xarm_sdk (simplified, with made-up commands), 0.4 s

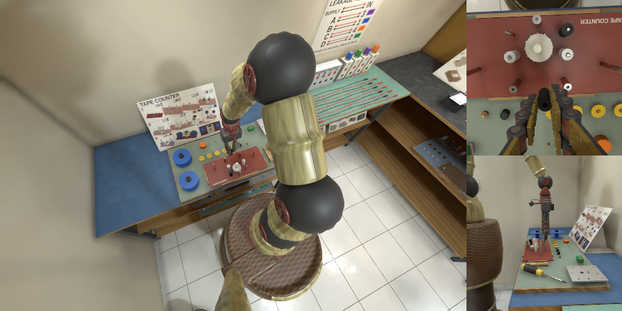R 465 -57 928, 1 0 -100, 10 99 0, 16. Camera 35 160 1728, 43 -23 -87, -47 -88 0
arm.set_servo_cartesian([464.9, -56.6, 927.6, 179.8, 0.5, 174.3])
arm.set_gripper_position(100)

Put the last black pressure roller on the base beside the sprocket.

arm.set_servo_cartesian([384.3, -91.0, 939.5, 180.1, -0.2, 174.3])
arm.set_gripper_position(63)
